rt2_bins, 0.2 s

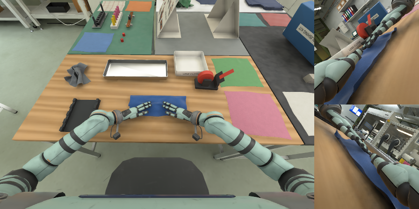R 383 -80 796, 11 44 -89, 67 63 39, 24, tips 47 87 63, 22 118 85, 4 129 86. L 385 83 795, 9 -44 -90, -65 65 -38, 25, tips 46 -88 62, 23 -121 81, 4 -129 86. Base. Head 0 52. Camera 133 0 1348, 51 0 -86, 0 -100 0

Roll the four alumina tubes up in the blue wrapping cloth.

0 128 128 126 128 128 128 179 128 128 128 128 128 128 128 128 128 128 128 126 128 128 128 177 128 128 128 128 128 128 128 128 128 128 128 128 128 128
